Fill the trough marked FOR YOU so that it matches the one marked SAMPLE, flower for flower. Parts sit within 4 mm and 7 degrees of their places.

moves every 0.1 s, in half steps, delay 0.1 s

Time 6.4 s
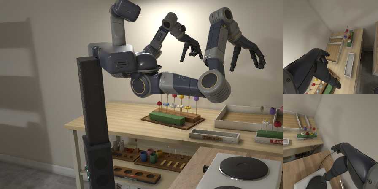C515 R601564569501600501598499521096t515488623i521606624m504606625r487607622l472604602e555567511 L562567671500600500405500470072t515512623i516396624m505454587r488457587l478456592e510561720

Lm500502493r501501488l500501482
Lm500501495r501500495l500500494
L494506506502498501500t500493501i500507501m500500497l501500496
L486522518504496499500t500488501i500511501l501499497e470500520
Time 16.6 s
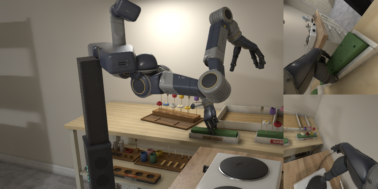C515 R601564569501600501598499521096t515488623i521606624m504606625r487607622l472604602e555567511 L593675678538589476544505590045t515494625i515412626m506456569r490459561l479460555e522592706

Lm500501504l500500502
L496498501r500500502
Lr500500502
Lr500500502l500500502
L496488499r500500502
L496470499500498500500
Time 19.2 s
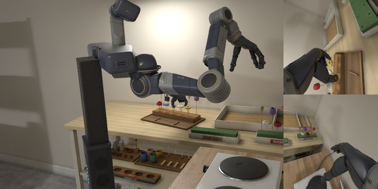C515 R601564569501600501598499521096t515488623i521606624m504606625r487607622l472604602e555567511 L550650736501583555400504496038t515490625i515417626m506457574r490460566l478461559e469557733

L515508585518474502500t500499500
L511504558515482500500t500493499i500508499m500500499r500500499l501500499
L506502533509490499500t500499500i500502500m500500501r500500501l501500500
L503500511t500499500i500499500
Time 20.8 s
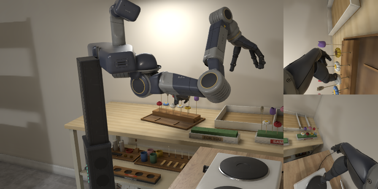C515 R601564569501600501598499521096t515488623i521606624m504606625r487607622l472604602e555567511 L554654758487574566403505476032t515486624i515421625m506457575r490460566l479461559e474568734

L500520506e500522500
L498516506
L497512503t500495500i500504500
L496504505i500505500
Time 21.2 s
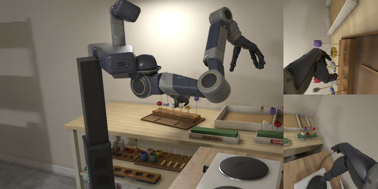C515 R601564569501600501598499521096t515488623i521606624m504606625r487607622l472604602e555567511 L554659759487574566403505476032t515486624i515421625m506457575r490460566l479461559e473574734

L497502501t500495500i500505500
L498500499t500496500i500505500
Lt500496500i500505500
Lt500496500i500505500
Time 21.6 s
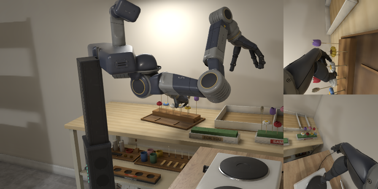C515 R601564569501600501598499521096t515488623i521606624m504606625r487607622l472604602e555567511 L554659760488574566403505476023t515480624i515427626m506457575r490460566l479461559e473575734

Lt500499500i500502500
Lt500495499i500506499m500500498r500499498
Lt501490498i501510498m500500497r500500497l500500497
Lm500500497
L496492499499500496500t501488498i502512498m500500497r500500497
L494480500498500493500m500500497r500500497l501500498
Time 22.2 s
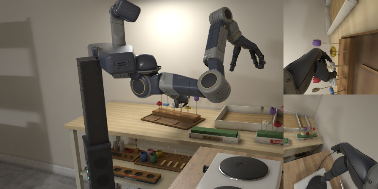C515 R601564569501600501598499521096t515488623i521606624m504606625r487607622l472604602e555567511 L554659760488574566403505476021t515478624i515429626m506457572r491460564l479460557e473575734

L494466500m500500497l501499498
L496456499501500498500i501512497m500500497r500500497l500499498
L499454489t501488497m500500497l500500498e500464500
L504460474500498500500m500500497r499500497l500500498e511468499
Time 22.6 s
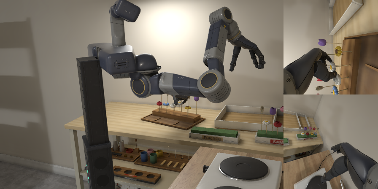C515 R601564569501600501598499521096t515488623i521606624m504606625r487607622l472604602e555567511 L554653760490575565403508476020t515478624i516429626m506456568r491460561l479460555e469571735

L512478443500494500500e532492498
L519494414500492500500m500500497r500499498l500499498e552518496
L526498395500490500500e570526493
L526498388500490500500e583530485
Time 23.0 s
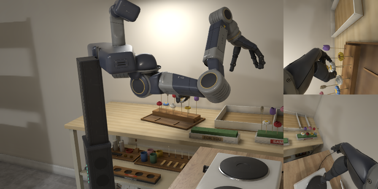C515 R601564569501600501598499521096t515488623i521606624m504606625r487607622l472604602e555567511 L556648748488575565404508473020t515478624i515430625m506456565r490460558l479459552e475569734

L526498387500490500500m500499499r499499499l500499499e587534478
L526498388500488500500e594532469
L524498388501488503500e597536460
L524498388501490503500r500498499e594540450
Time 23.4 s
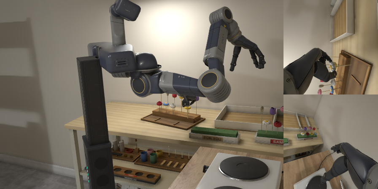C515 R601564569501600501598499521096t515488623i521606624m504606625r487607622l472604602e555567511 L562647723483576563407509465021t515478624i515430625m506456563r490459557l478458551e494576730

L526498388500490500500e593534440
L525500390500490500500e590534428
L522500398500490500500e578530428
L518498411500492500500e564522432
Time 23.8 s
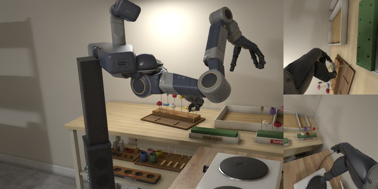C515 R601564569501600501598499521096t515488623i521606624m504606625r487607622l472604602e555567511 L568647698478575562410508458021t515478624i515430625m506456563r490457556l478458551e514584716

L513498435500494500500
L507498458500496500500
L502498480
hold
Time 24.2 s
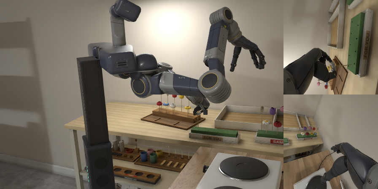C515 R601564569501600501598499521096t515488623i521606624m504606625r487607622l472604602e555567511 L572647682475575561412508453021t515478624i515430625m506456563r490457556l478458551e525588705

hold
hold
hold
hold
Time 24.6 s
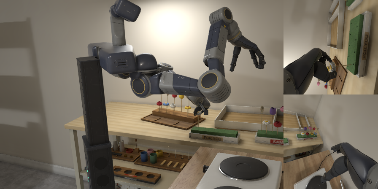C515 R601564569501600501598499521096t515488623i521606624m504606625r487607622l472604602e555567511 L572647681475575561412508453021t515478624i515430625m506456563r490457556l478458551e525588704

hold
L497500503
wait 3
L498506499
L500514500
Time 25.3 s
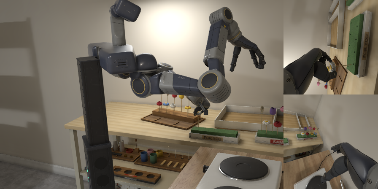C515 R601564569501600501598499521096t515488623i521606624m504606625r487607622l472604602e555567511 L572647682475575561412508453021t515478624i515430625m506456563r490457556l478458551e525588704

L499516502
L497512501
L497506501
hold
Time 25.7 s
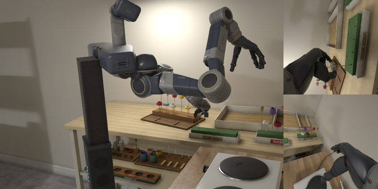C515 R601564569501600501598499521096t515488623i521606624m504606625r487607622l472604602e555567511 L572650682475575561412508453021t515478624i515430625m506456563r490457556l478458551e525590703

hold
L499508502
L504518501501500503500
L502524501
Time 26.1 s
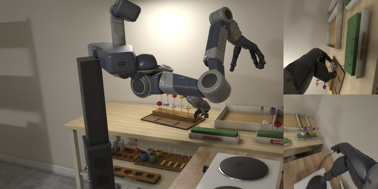C515 R601564569501600501598499521096t515488623i521606624m504606625r487607622l472604602e555567511 L572652682474575561412508453021t515478624i515430625m506456563r490457556l478458551e525591703

L499524502t501491498i501509498
L497518501t500497500i500503500
L497512501t500501500i500499500
Lt500502500i500498500
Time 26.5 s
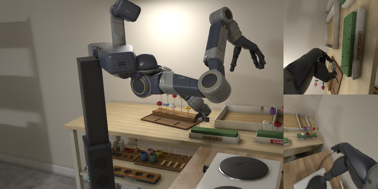C515 R601564569501600501598499521096t515488623i521606624m504606625r487607622l472604602e555567511 L573657682474574561412507453022t515479624i515429626m506456563r490457556l478458551e525593702

Lt501503500i500497500
Lt501504500i500496500
Lt500506500i500493500m500501505r500502504l500502504
Lt500504500m500500506r500501504l500501503
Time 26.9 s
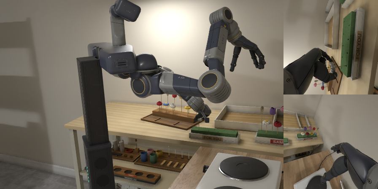C515 R601564569501600501598499521096t515488623i521606624m504606625r487607622l472604602e555567511 L573657682474574561412507453028t515483624i515425626m506456563r490457556l478458551e525594702

Lm500499507r500502507l501502506
L498496499m500500506l500501503
L503480490m500501505r500500503l500500503e511484493
L505464485r500500502l500500502
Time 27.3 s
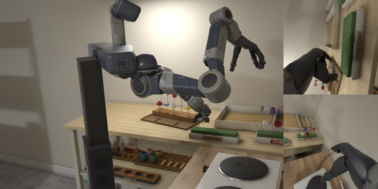C515 R601564569501600501598499521096t515488623i521606624m504606625r487607622l472604602e555567511 L573657682474574561412507453033t515486624i515420626m506456572r490459563l478460557e525594702

L491466508501502498500m500500502r500500502
L474478542
L458490579501504498500r500500502l501500501
L446500602501508498500e427474584
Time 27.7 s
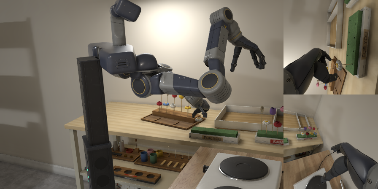C515 R601564569500600501598499521096t515488623i521606624m504606625r487607622l472604602e555567511 L570651686475574562411508455033t515486624i515420626m506456574r490459565l478460558e523589705

L441504611501508498500e417464580
L441502611501506498500l500501501e407466573
L442502607503506499500e401464565
L442502607503506499500e399460553
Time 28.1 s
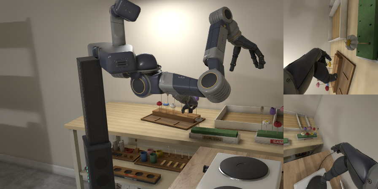C515 R601564569501600501598499521096t515488623i521606624m504606625r487607622l472604602e555567511 L558651711480574564409510460033t515486624i515420626m506456574r490459566l479461559e505583723

L442502607501506498500e398452543
L442502607501508498500e398454530
L442502607503508499500e391466524
L442504609503506499500e382486512
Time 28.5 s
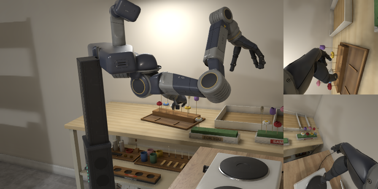C515 R601564569501600501598499521096t515488623i521606624m504606625r487607622l472604602e555567511 L546652735485574566407511465033t515486624i515420626m506456574r490459566l479461560e481573733

L442504609501506498500e375502502
L442502607501508498500e387498493
L442500607501508498500e412486486
L443502606501508498500e435482485
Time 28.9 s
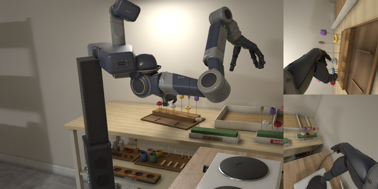C515 R601563569501600501598499521096t515488623i521606624m504606625r487607622l472604602e555567511 L533653760488573567405512470033t515486624i515420626m506456574r490459566l479461560e455571734

L447502599501508498500e448492485
L452500590503506497500e458504486
L464500566501504498500
L476500543501504498500
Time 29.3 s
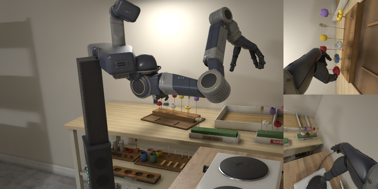C515 R601564569501600501598499521096t515488623i521606624m504606625r487607622l472604602e555567511 L522654782492572569404513475033t515486624i515420626m506456574r490459566l479461560e442568731

L487498521
hold
hold
hold
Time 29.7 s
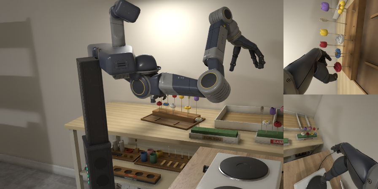C515 R601564569501600501598499521096t515488623i521606624m504606625r487607622l472604602e555567511 L520654786494572569404514477033t515486624i515420626m506456574r490459566l479461560e439570729

hold
hold
L499498496
hold
hold
